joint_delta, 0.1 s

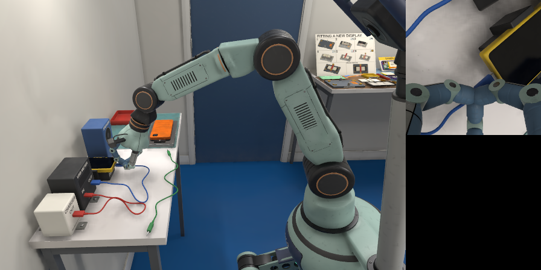R joints 12 10 94 9 39 48, 580 -100 43, 43 -3 -90, 37 -91 20, 0, tips 0 -5 133, 5 4 132, -6 6 133. Torso joints 72. Base. Camera 352 607 516, -3 -88 -47, -100 4 -2

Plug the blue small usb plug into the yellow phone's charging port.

R497515480497503505528t500524477i475484468m528481465 B500500500
